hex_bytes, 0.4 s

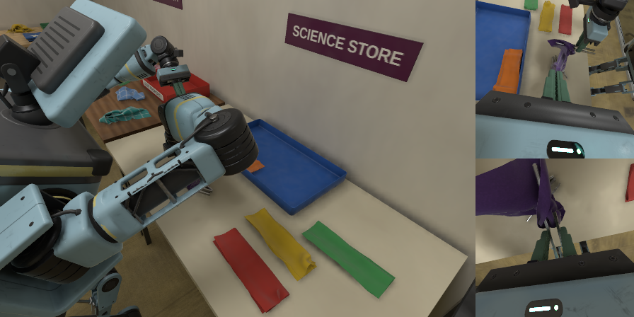R -167 568 667, 0 100 5, 56 4 -83, 22. L -188 430 893, 39 66 -64, -86 1 -52, 2. Base. Camera 714, 1 62 79, 100 -2 0

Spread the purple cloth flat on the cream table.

800800800800800800E239DA78580B7FF7957F9FFF800800800
